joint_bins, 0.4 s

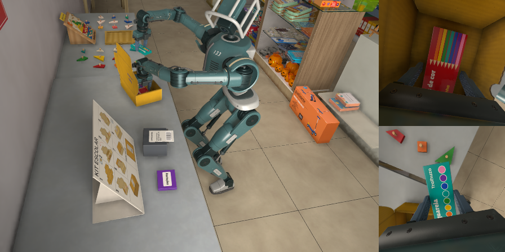R joints 111 68 -99 102 -90 100 -90, 448 -392 173, 8 -15 -99, -85 -53 1, 56. L joints 90 -5 -103 64 98 -64 -8, 496 -138 21, 6 -25 -97, -97 -24 0, 90. Torso joints 287. Base. Camera 691 1279 972, -26 -71 -65, -95 29 7

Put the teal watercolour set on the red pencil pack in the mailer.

128 128 128 128 128 128 128 123 145 132 144 136 135 109 132 208 128 128 128 128
